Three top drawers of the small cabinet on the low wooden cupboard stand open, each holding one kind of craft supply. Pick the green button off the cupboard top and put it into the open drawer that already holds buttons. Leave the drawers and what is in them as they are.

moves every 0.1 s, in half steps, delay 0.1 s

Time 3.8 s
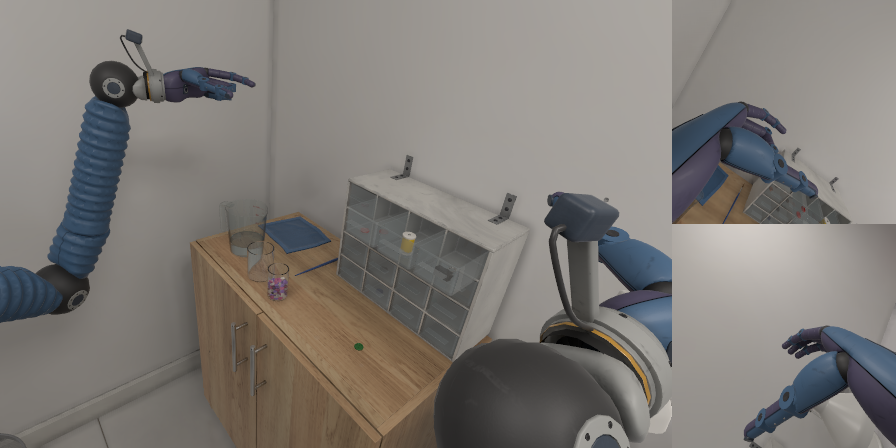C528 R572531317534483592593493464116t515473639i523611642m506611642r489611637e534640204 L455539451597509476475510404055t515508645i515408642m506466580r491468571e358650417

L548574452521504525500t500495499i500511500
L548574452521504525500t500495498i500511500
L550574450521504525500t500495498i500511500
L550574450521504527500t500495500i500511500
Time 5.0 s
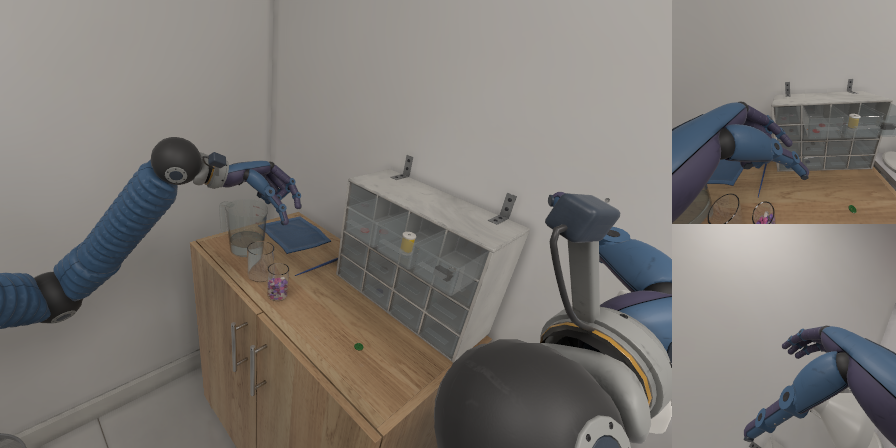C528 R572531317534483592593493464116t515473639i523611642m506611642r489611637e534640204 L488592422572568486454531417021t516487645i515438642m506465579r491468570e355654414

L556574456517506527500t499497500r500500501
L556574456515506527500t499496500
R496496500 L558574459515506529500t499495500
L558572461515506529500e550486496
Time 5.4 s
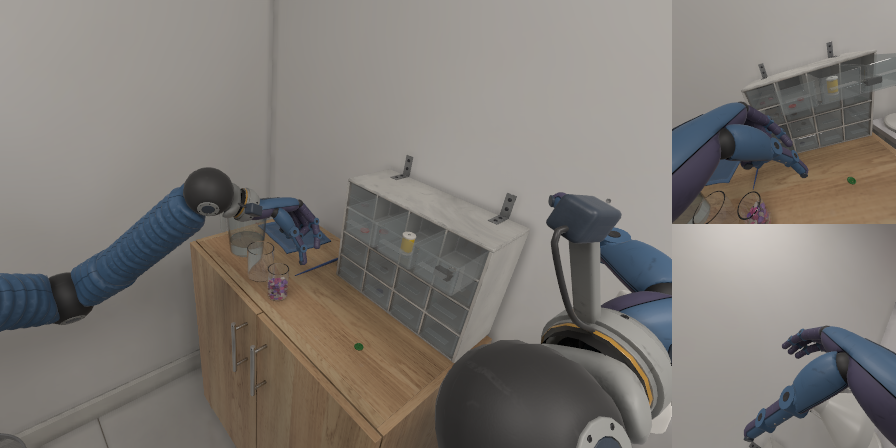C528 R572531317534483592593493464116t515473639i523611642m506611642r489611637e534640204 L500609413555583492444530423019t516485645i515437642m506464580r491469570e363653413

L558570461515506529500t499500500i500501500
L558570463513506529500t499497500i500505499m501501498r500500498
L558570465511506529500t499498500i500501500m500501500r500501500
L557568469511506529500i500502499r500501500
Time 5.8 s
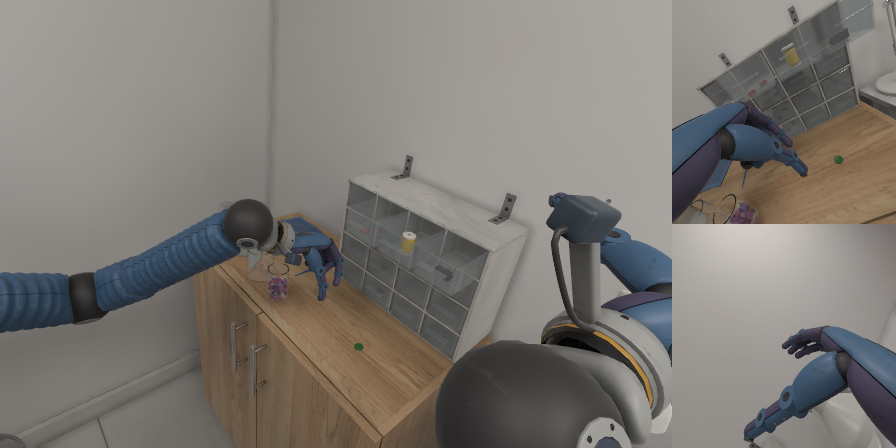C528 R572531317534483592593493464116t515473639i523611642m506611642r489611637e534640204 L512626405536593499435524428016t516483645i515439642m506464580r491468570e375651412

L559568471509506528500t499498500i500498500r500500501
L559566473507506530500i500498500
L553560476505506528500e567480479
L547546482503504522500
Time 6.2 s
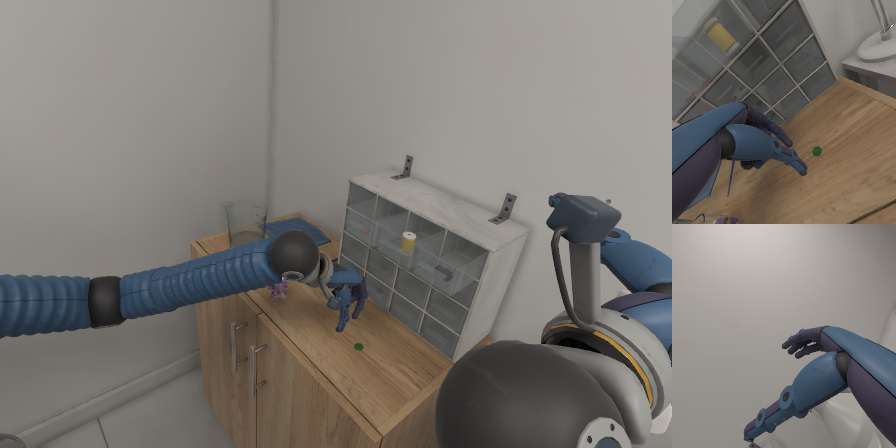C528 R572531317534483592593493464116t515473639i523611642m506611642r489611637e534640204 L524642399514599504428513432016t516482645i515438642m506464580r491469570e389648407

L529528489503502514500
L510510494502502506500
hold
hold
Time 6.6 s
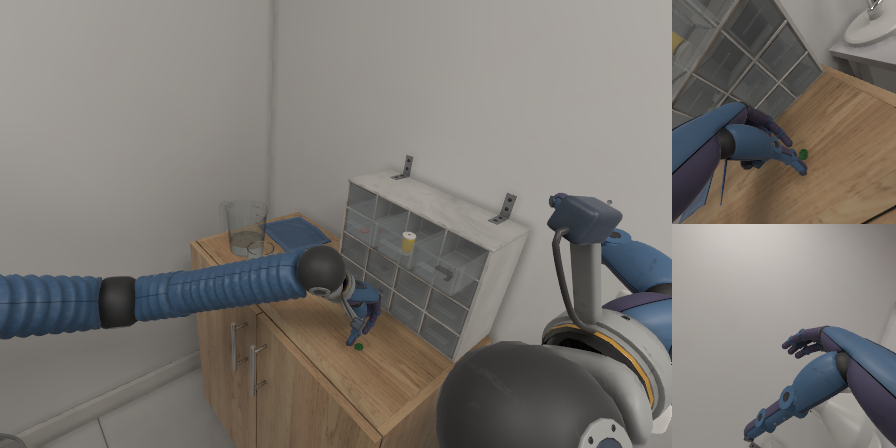C528 R572531317534483592593493464116t515473639i523611642m506611642r489611637e534640204 L529647397505600505425507434016t516482645i515437642m506464580r491469570e397645405

hold
hold
hold
L496492500
hold
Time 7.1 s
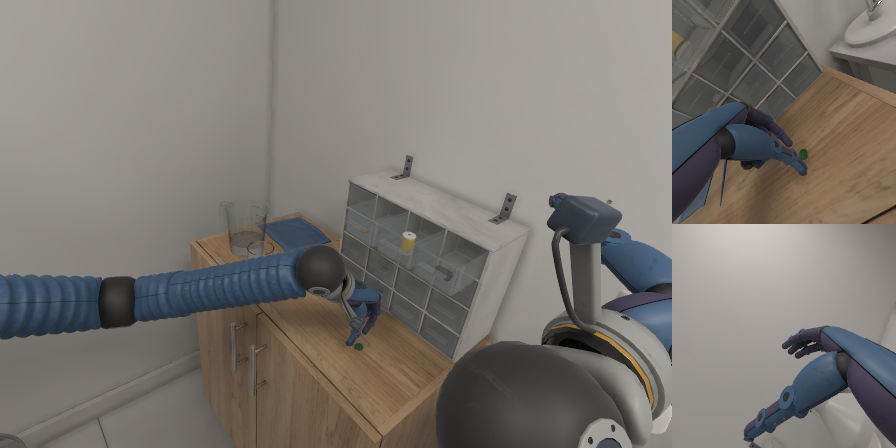C528 R572531316534483592593493464116t515473639i523611642m506611642r489611637e534640204 L529647397505600505425507434016t516482645i515437642m506464580r491469570e397645405

hold
hold
L496510504496500504500
L496522506492500508500
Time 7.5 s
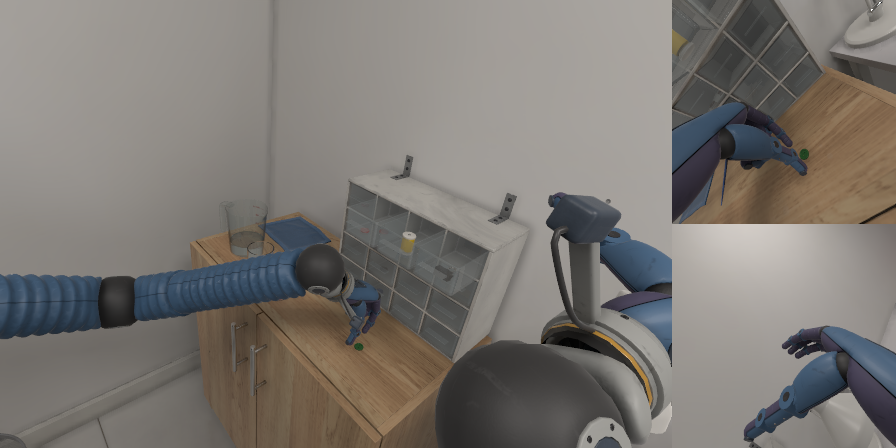C528 R572531317534483592593493464116t515473639i523611642m506611642r489611637e534640204 L529647397505600505425507434016t516482645i515437642m506464580r491469570e397645405

L496530508490500510500
L496532508492500510500
L496526504
L496518502498500504500
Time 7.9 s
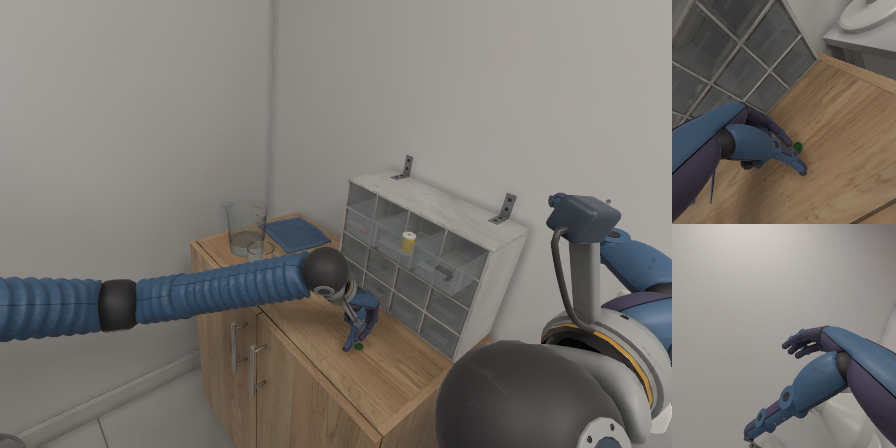C528 R572531317534483592593493464116t515473639i523611642m506611642r489611637e534640204 L528654399498600498425498434016t516482645i515437642m506464580r491469570e397646404

L496508500
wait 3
L498496500
L498498500
hold
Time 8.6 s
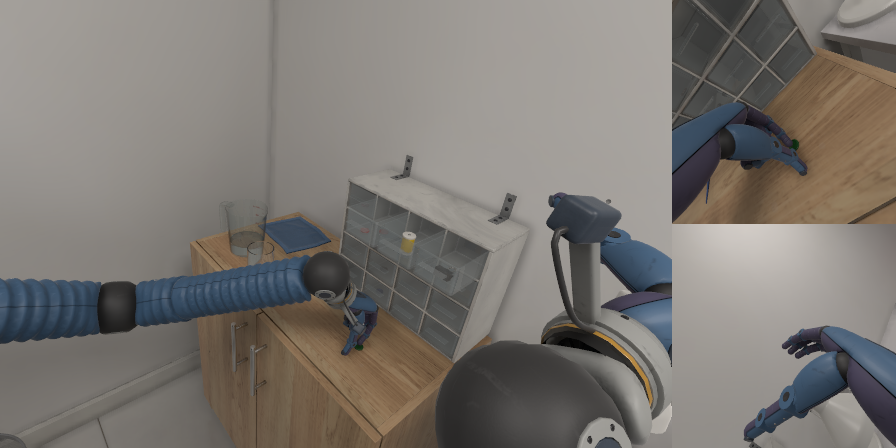C528 R572531317534483592593493464116t515473639i523611642m506611642r489611637e534640204 L528656399497600498425496434016t516482645i515437642m506464580r491469570e397647403

hold
hold
L494498498
L492498494
L486498491
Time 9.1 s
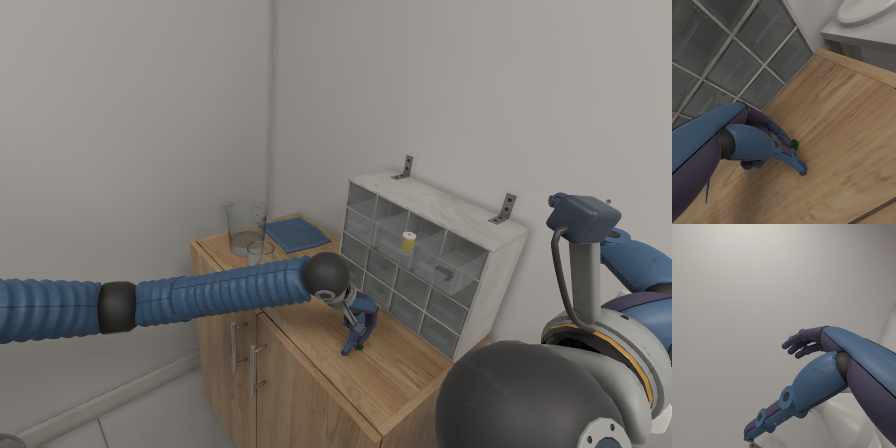C528 R572531317534483592593493464116t515473639i523611642m506611642r489611637e534640204 L528656398497600498425496434016t516482645i515437642m506464580r491469570e397648403

L483498487
L481498485i499500501
L479498483e490506502
L477498483e490504504
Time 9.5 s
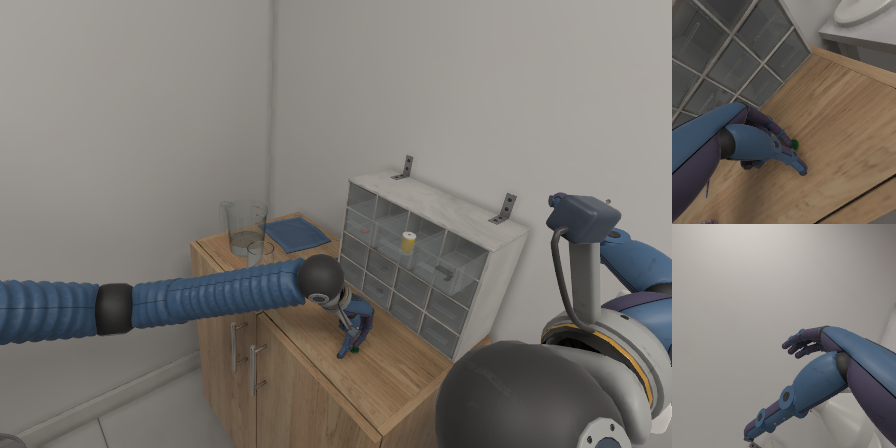C528 R572531317534483592593493464116t515473639i523611642m506611642r489611637e534640204 L525656396497600498425497434016t516482645i515437642m506464580r491469570e395649403

L477500483
L479500483
L479500483
L477500483
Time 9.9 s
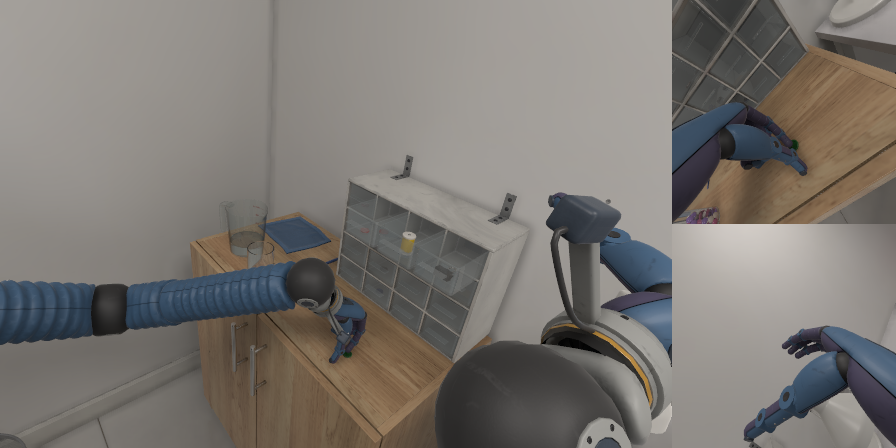C528 R572531316534483592593493464116t515473639i523611642m506611642r489611637e534640204 L521656392498600498425497434016t516482645i515437642m506464580r491469570e393650404

L477500483
L477500483
L479500483
L479500483
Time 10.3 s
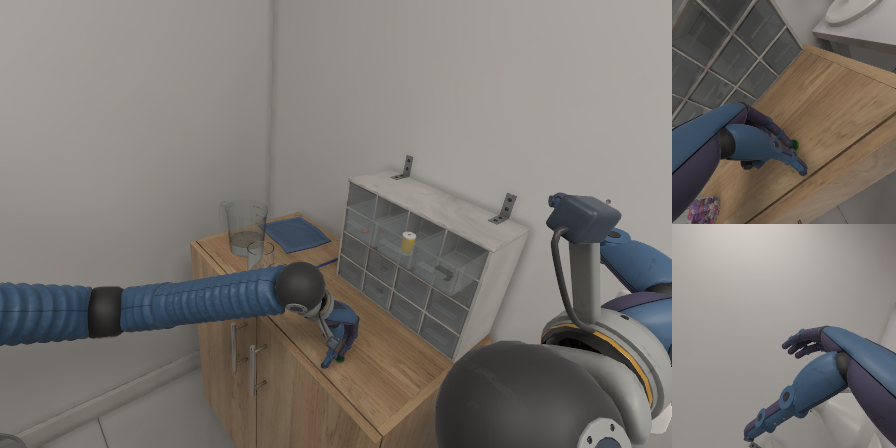C528 R572531317534483592593493464116t515473639i523611642m506611642r489611637e534640204 L516656388498600498425497434016t516482645i515437642m506464580r491469570e390652404

L477500483i501500500
L477500483
L477500483
L477498481
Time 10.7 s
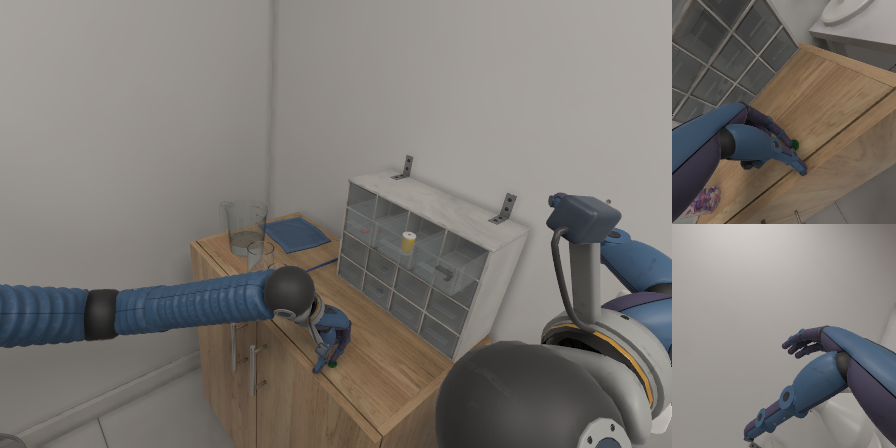C528 R572531317534483592593493464116t515473639i523611642m506611642r489611637e534640204 L512656385498600498425497434016t516482645i516438642m506464580r491469570e388654404

L479498481
L481498483i499499500
L483498487e492502502
L484498489
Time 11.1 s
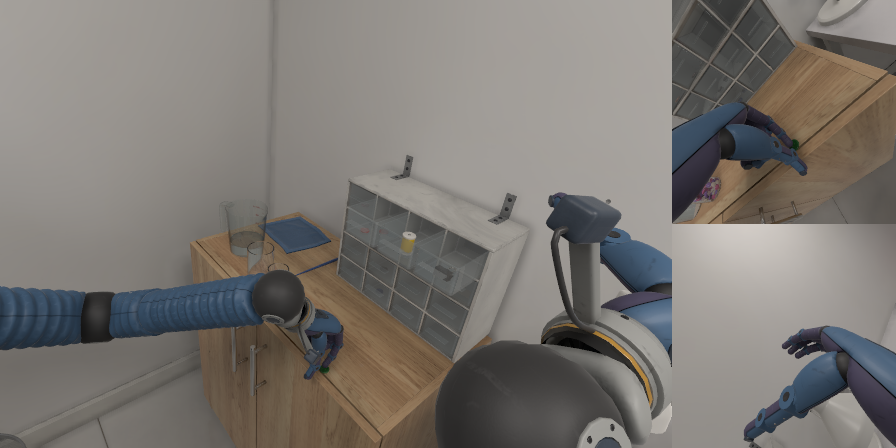C528 R572531317534483592593493464116t515473639i523611642m506611642r489611637e534640204 L508656381497600498425497434016t516482645i516437642m506464580r491469570e386656403

L488498491
hold
hold
hold
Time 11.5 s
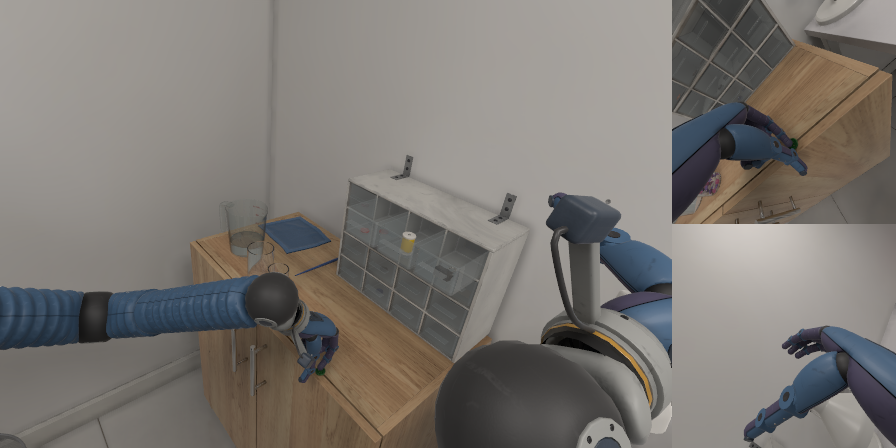C528 R572531317534483592593493464116t515473639i523611642m506611642r489611637e534640204 L506657379497600498425496434016t516482645i515437642m506464580r491469570e385656403

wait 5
L498494502
L502490504
L512490511
L519496517
L515504513
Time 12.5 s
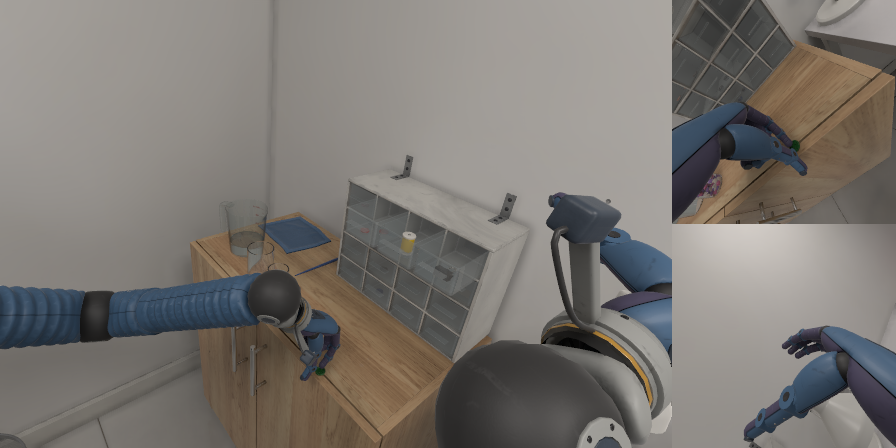C528 R572531317534483592593493464116t515473639i523611642m506611642r489611637e534640204 L508656380497600498425496434017t516482645i515437642m506464580r491469570e386655404

L504510506500500498500
L494508498504500492500i500501500
L488502493511500486500
L484504489517500481500
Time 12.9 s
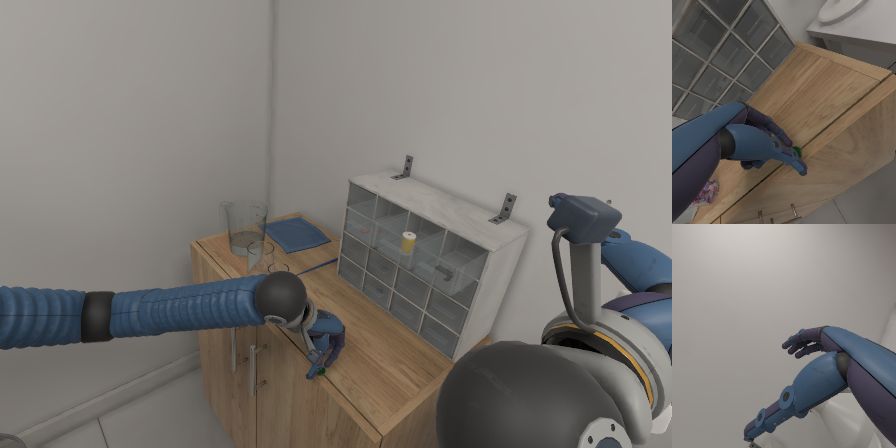C528 R572531317534483592593493464116t515473639i523611642m506611642r489611637e534640204 L510657382499600499425499434017t516482645i515437642m506464580r491469570e385656403

L485506487523500475500
L485508487525500471500e454520504
L485508487525500471500e454520504
L484510491525500471500e454522500
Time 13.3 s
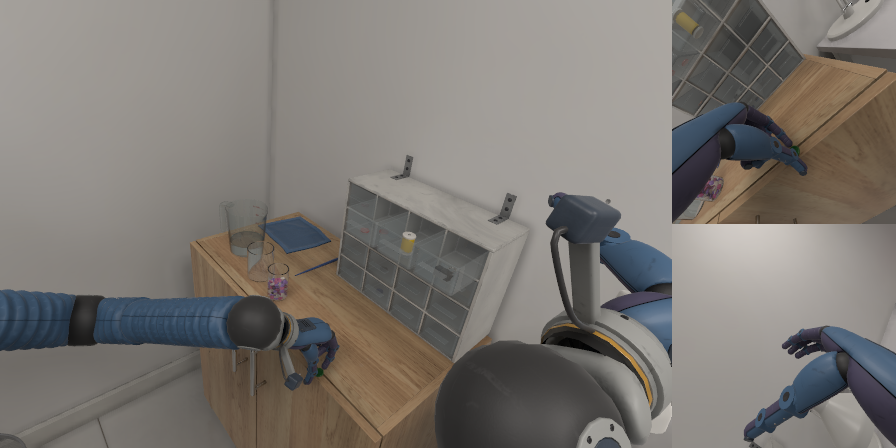C528 R572531316534483592593493464116t515473639i523611642m506611642r489611637e534640204 L508659380516598514427521435016t516482645i515437642m506464580r491469570e377659404

L488510491525500469500e454524494
L488510491527500469500e454524492
L488510491525500471500e460522490
L492506494515500483500
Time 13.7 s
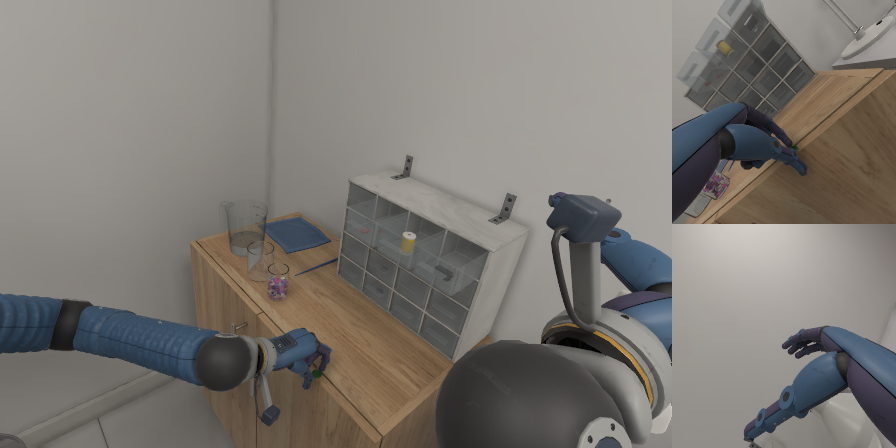C528 R572531317534483592593493464116t515473639i523611642m506611642r489611637e534640204 L507660380536588532434548442016t516482645i515437642m506464580r491469570e367664404

L496500498506500492500
hold
Li500502500
Lt499495500i500501500
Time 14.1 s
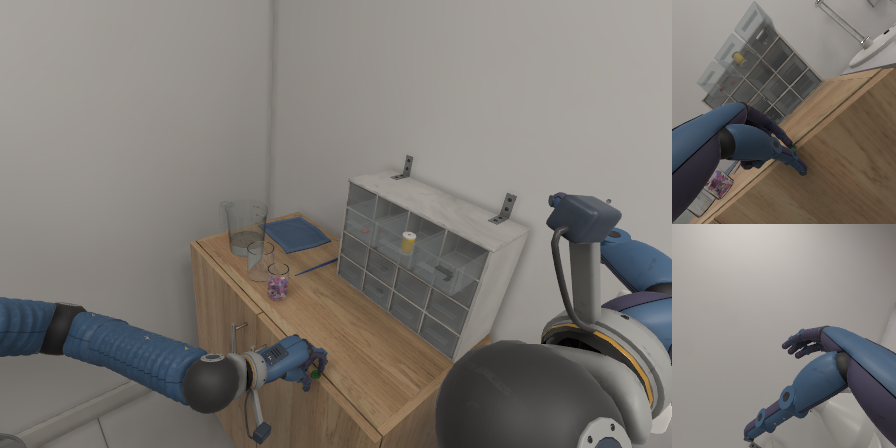C528 R572531317534483592593493464116t515473639i523611642m506611642r489611637e534640204 L507661379543582538439558446016t516482645i515437642m506464580r491469570e364666403

L498496502
hold
Lt499496500
Lt499496500
Lt499496500
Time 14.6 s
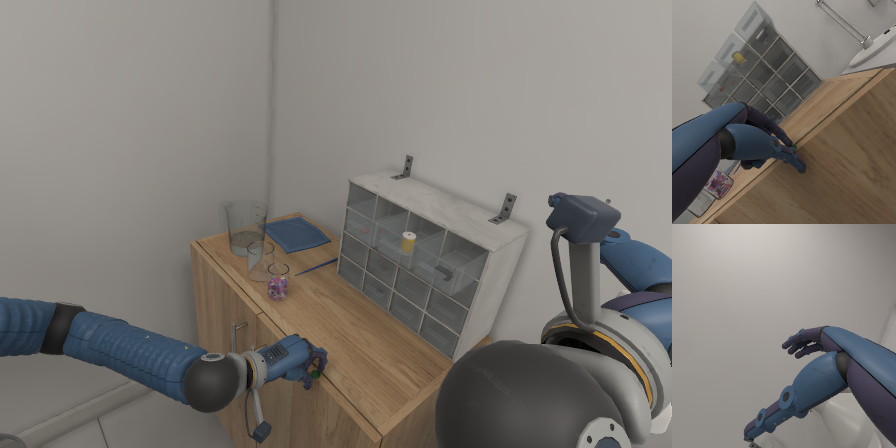C528 R572531317534483592593493464116t515473639i523611642m506611642r489611637e534640204 L507661379543582538439558446012t516478645i515437642m506464580r491469570e364666403

Lt499496500
hold
Lt499496500
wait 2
Lt499497499
hold
Lt499497500
Lt499495500
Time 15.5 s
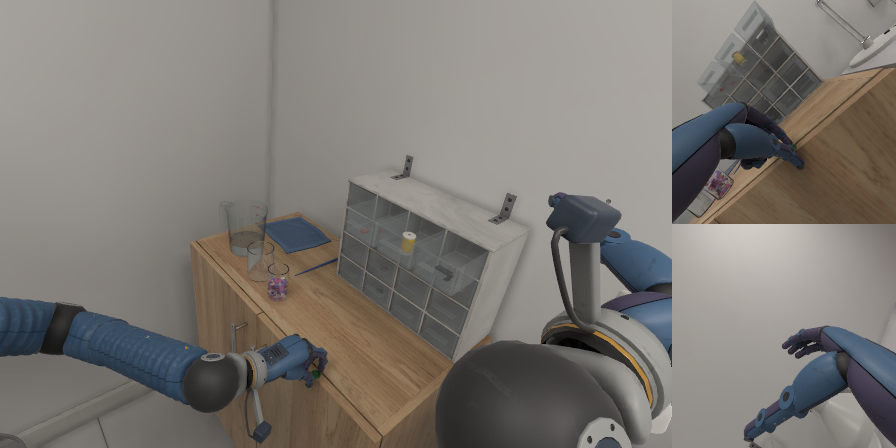C528 R572531317534483592593493464116t515473639i523611642m506611642r489611637e534640204 L507661379543582538439557446008t516473644i515437642m506464580r491469570e364666403

hold
Lt499501500
Lt499495500i501508498m501501499r500500499
Lm501501498r500499498
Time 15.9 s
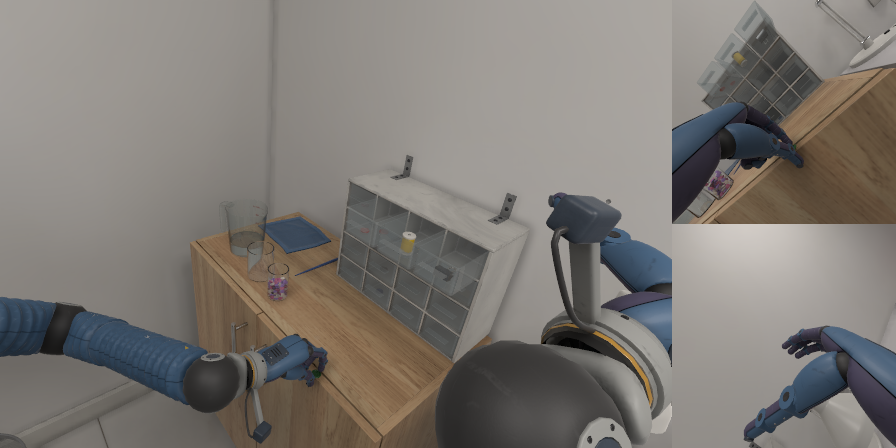C528 R572531317534483592593493464116t515473639i523611642m506611642r489611637e534640204 L507661379543582538439557446006t516471645i515437643m506465580r491469570e364666403

Lm501501497r500499497
Lt499495499i500506498m500501496r500499497
L500496502
L502492504496500504500t499494500i500504499
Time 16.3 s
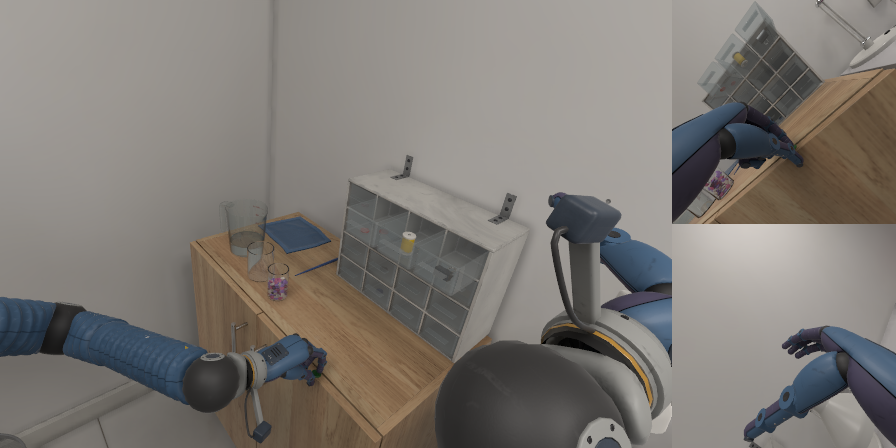C528 R572531316534483592593493464116t515473639i523611642m506611642r489611637e534640204 L507661379543582538439558446002t516470645i516441641m506465579r491468567e364666403

L504490504492500510500t499493500
L504488506485500517500
L506486510479500523500
L508484510475500527500e544476506
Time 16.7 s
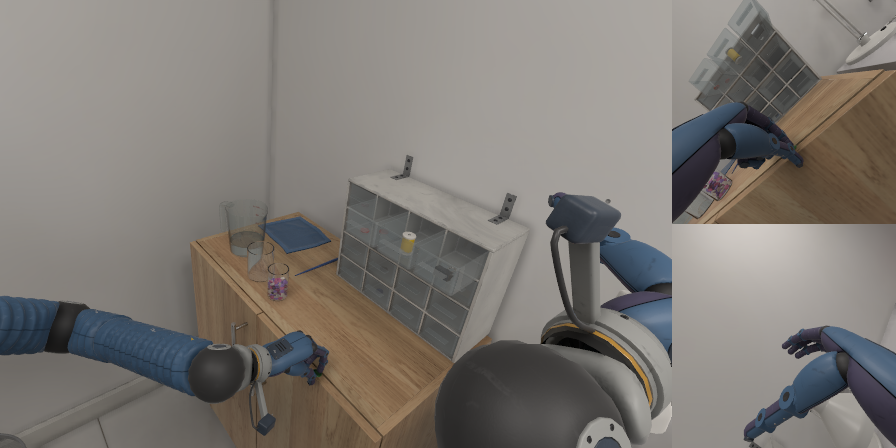C528 R572531317534483592593493464116t515473639i523611642m506611642r489611637e534640204 L507660380537587533435550443002t516470645i515442641m506465577r491468567e367664403

L508484510475500529500e548474506
L508484508477500527500e548476502
L506488508479500525500t499491500e542482500
L502488506487500515500t499490499i500503499m501500497r500500499
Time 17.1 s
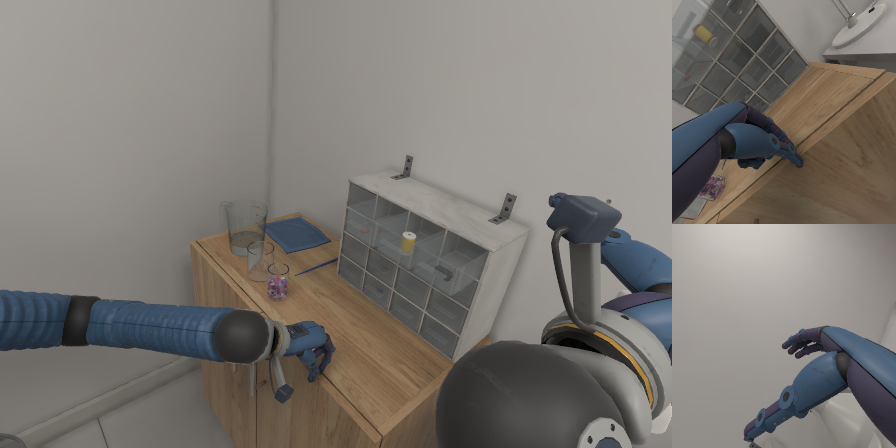C528 R572531317534483592593493464116t515473639i523611642m506611642r489611637e534640204 L508659380519597517428525436002t516471644i516443641m506465577r491468567e376660404

L500492504t499494499
L500492504498498502500t499495499i500503499m500501498
L500490504t499496500i501505499
L502486506500500500500t499494499i501505499
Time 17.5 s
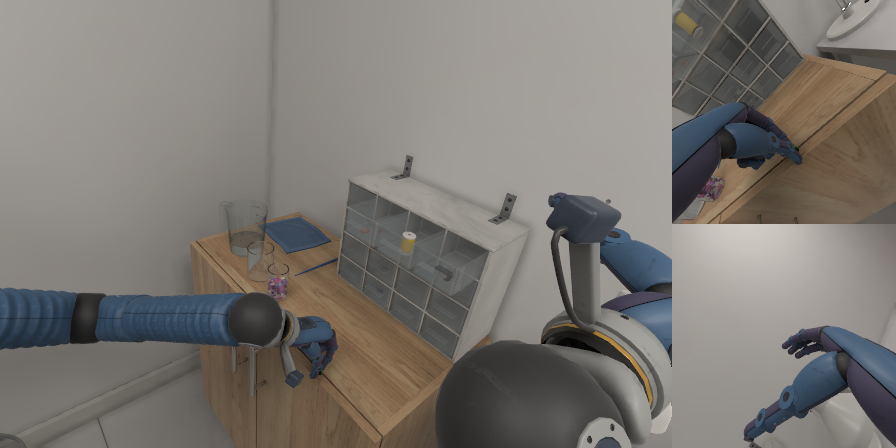C528 R572531317534483592593493464116t515473639i523611642m506611642r489611637e534640204 L508657381512599511426516434000t517466644i516445640m507464576r491468566e379658404

L502484506502500498500t499493499i500505499m500501498
L500486502t499491499i500506498r500500499
L498492500t499489499i500508498m501501497
Lt500489499i501509497r500499498
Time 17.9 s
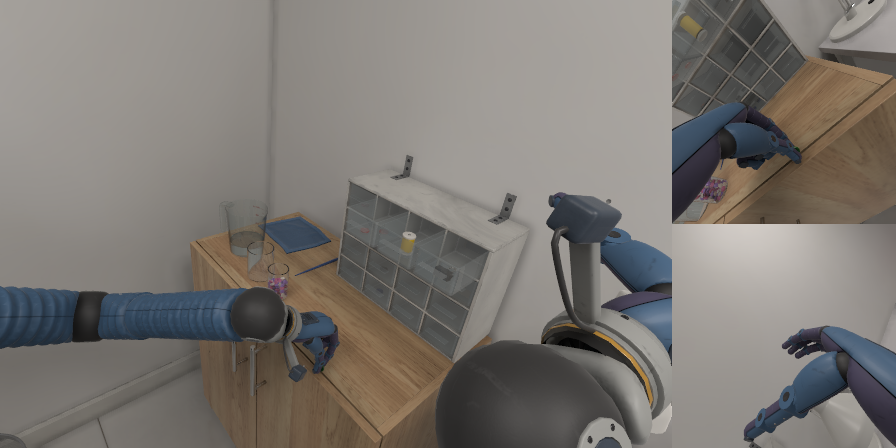C528 R572531317534483592593493464116t515473639i523611642m506611642r489611637e534640204 L509655382512599511427517434000t516464644i516447640m506464576r491468565e380657405

Lt499488498i501511496
L498496500502500498500t500486498i502512495m500500497
L504488504504500494500t500485498i502513495r500500499
L509478512508500490500t500484498i502515494m500500497
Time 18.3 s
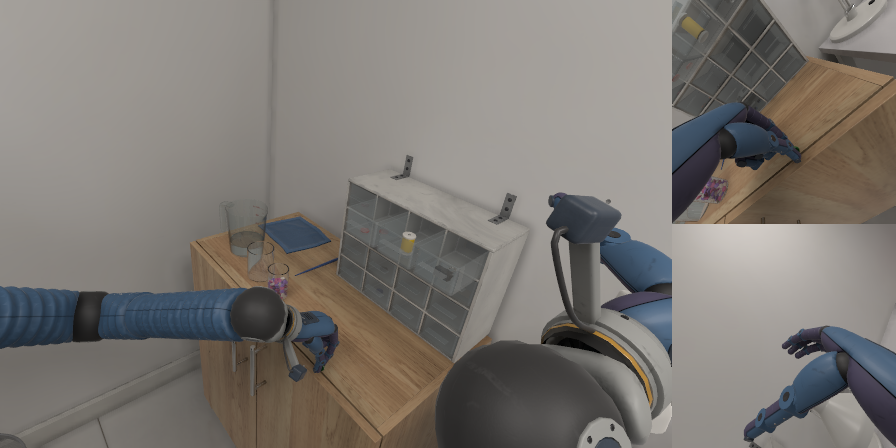C528 R572531317534483592593493464116t515473639i523611642m506611642r489611637e534640204 L509655382513598512427517434000t517463643i516448641m507464575r491467564e380657405

L521468521513500485500t499483498i501516494m500501497r500500499
L529460529515500483500t500481497i502517493r500499499
L525444533515500485500e507476514
L516424535513500487500t501479496i503519491m500500496r500499498e509466520
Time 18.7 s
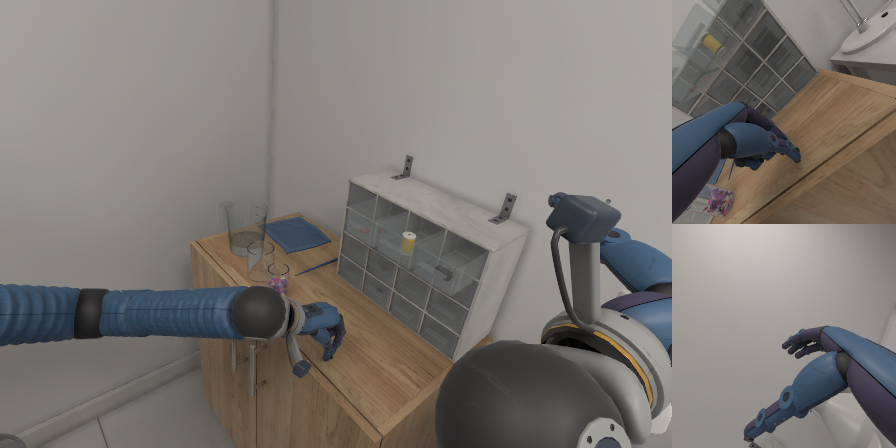C528 R572531317534483592593493464116t515473639i523611642m506611642r489611637e534640204 L514649386522596520429529436000t516463644i516448641m506464574r491466562e381655406

L507410532509500488500t500477496i501520490e513462523
L501408528506500492500e515462521
L497404526504500494500t501476496i502522489m501500497r500500499e517460521
L495400526t502475496i505523489m500500496e519456519
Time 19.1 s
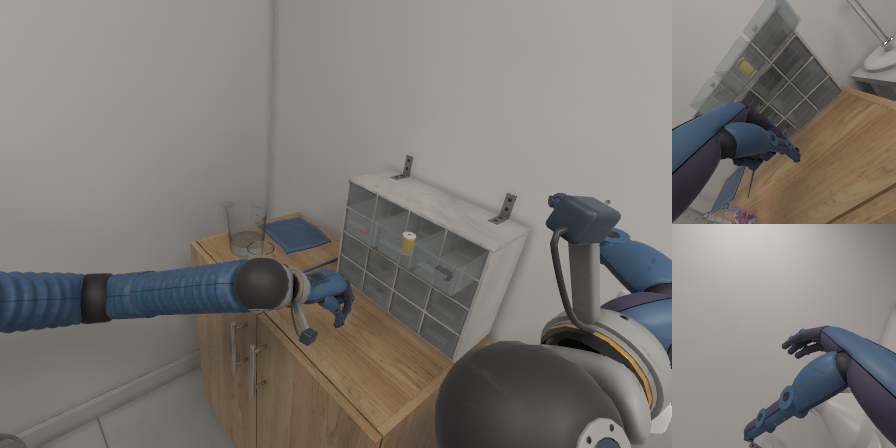C528 R572531317534483592593493464116t515473639i523611642m506611642r489611637e534640204 L517632393529592526431539439000t516462643i514448641m506464572r491465561e383647411

L493400526502500496500i505524488r500500499e519454519
L493398526t500474495i505526486r500499499e521452519
L491398528t498475494i506528485m500499497e521450519
L489398528e521446519
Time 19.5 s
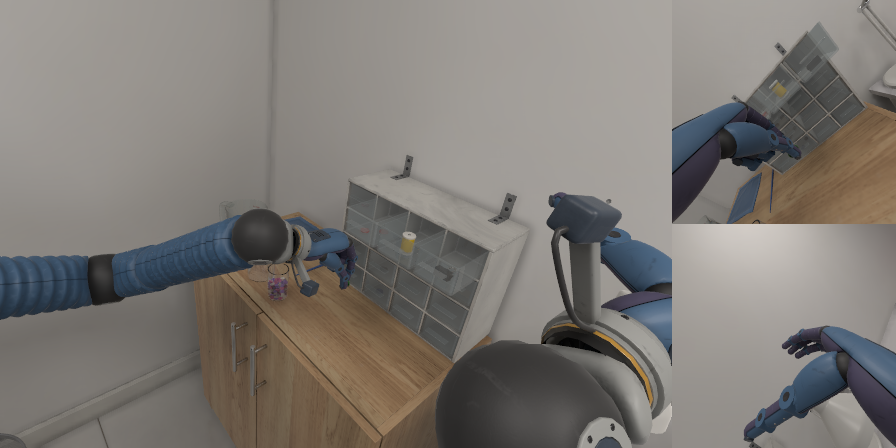C528 R572531317534483592593493464116t515473639i523611642m506611642r489611637e534640204 L516612399531591528432542439000t519459644i514448642m506464569r491465559e387637415

L487396529500500502500
L489398530498500504500t497474495i506529484r500500499
L500404540494500506500
L518416553492500510500
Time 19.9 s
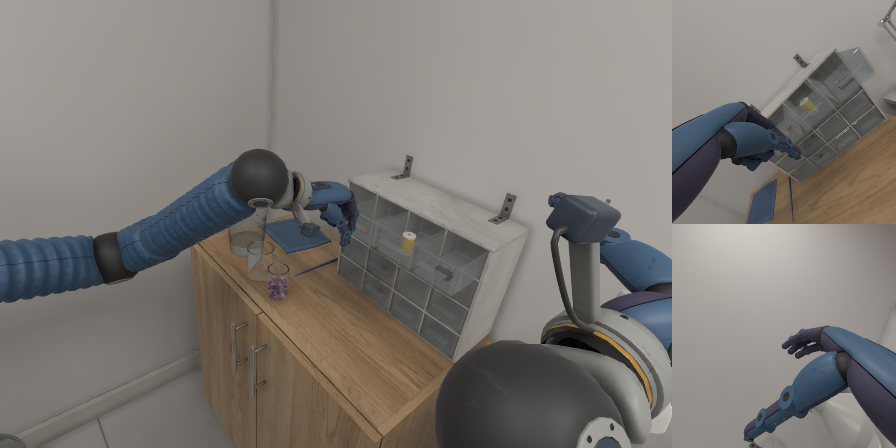C528 R572531317534483592593493464116t515473639i523611642m506611642r489611637e534640204 L515591405530591527432541439000t519459643i514448642m506463567r491465559e392625419

L537438566489500512500e540436502
L555460571487500513500t496474494m500500498
L563482571487500513500
L565494567487500513500
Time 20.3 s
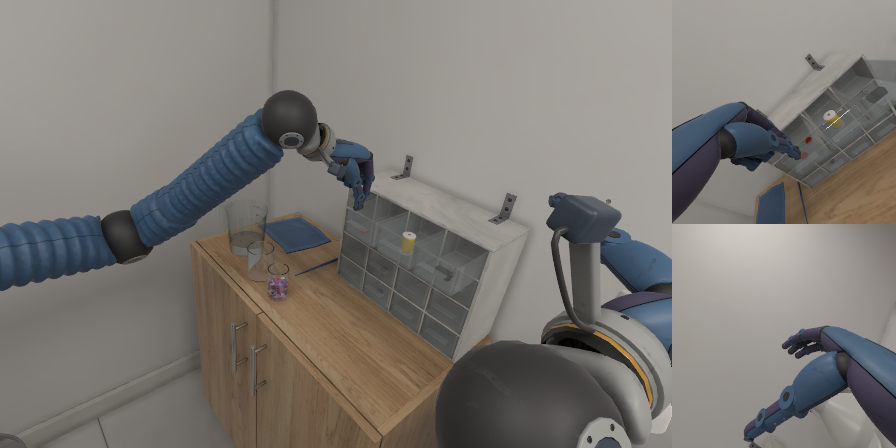C528 R572531317534483592593493464116t515473639i523611642m506611642r489611637e534640204 L522578418522596519429529436000t518459644i514448642m506464567r491465558e401611419

L555502557489500512500
L542504542494500508500
L521502523
hold
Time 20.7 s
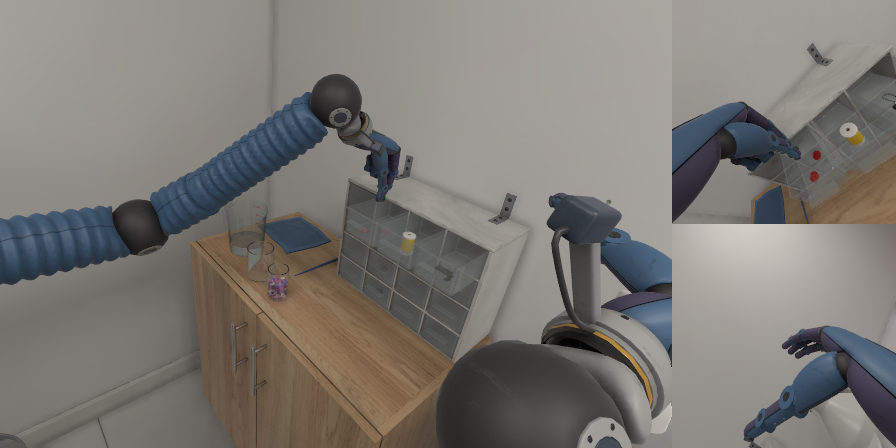C528 R572531317534483592593493464116t515473639i523611642m506611642r489611637e534640204 L534578429513599511426517435000t518460644i514447642m506464567r491465558e410603416

hold
L496498500t496475494
hold
hold
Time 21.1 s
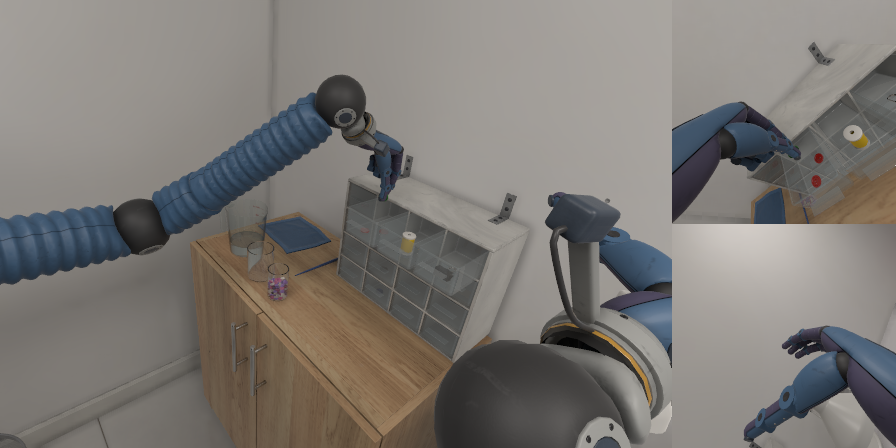C528 R572531317534483592593493464116t515473639i523611642m506611642r489611637e534640204 L535578430513598512426517435000t518460644i514447642m506464567r491465558e410603416

L498514500
L498534498
L498548498498500500500t496474494i506529483
L498550500e488530499
